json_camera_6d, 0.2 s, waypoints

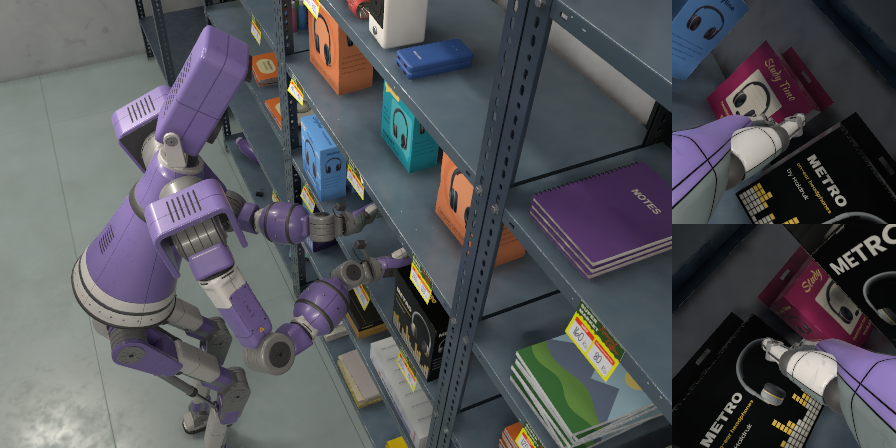R 202 56 1842, 39 -52 76, 90 37 -21, 33, tips 68 88 87, 32 131 109, 5 141 114, -21 132 110. L 177 -8 1901, 95 28 -9, -25 57 -78, 33, tips 69 -88 86, 32 -131 108, 5 -141 115, -21 -133 109. Base. Camera 1467, 0 -71 -71
{"right": {"position": [0.202, 0.056, 1.842], "rotation": [0.171, -0.769, -0.616, 0.903, 0.373, -0.214], "gripper": 0.033, "thumb": [0.068, 0.088, 0.087], "index": [0.032, 0.131, 0.109], "middle": [0.005, 0.141, 0.114], "ring": [-0.021, 0.132, 0.110]}, "left": {"position": [0.177, -0.008, 1.901], "rotation": [0.168, -0.768, -0.618, -0.247, 0.574, -0.781], "gripper": 0.033, "thumb": [0.069, -0.088, 0.086], "index": [0.032, -0.131, 0.108], "middle": [0.005, -0.141, 0.115], "ring": [-0.021, -0.133, 0.109]}, "base": [0.000, 0.000, 0.000]}

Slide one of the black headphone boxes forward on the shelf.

{"right": {"position": [0.212, 0.059, 1.839], "rotation": [0.171, -0.769, -0.616, 0.902, 0.373, -0.215], "gripper": 0.033, "thumb": [0.069, 0.087, 0.087], "index": [0.032, 0.131, 0.109], "middle": [0.005, 0.141, 0.114], "ring": [-0.021, 0.132, 0.110]}, "left": {"position": [0.187, -0.006, 1.899], "rotation": [0.169, -0.768, -0.618, -0.247, 0.574, -0.781], "gripper": 0.033, "thumb": [0.069, -0.088, 0.086], "index": [0.032, -0.130, 0.109], "middle": [0.005, -0.140, 0.115], "ring": [-0.021, -0.132, 0.110]}, "base": [0.000, 0.000, 0.000]}
